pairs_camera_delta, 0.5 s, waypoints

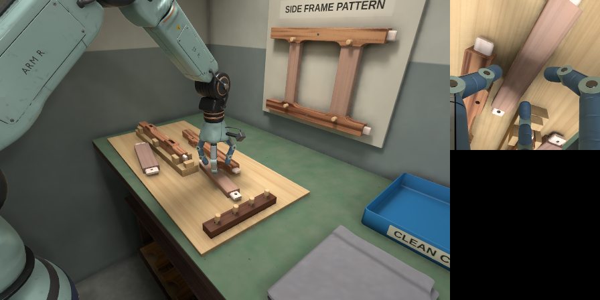R -30 44 805, 1 89 46, -88 23 -41, 60, tips 0 -41 146, 31 18 146, -32 19 146. Base. Camera 467, -1 -89 -45

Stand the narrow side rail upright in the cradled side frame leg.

position x=-3 y=+9 z=-3 rotation rx=-0.6 ry=-1.0 rz=-0.2 grip=+9 thumb thumb_x=+0 thumb_y=-2 thumb_z=+0 index index_x=+6 index_y=+3 index_z=+0 middle middle_x=-5 middle_y=+3 middle_z=+0 | base forward=+0 left=+0 turn_left=+0.0
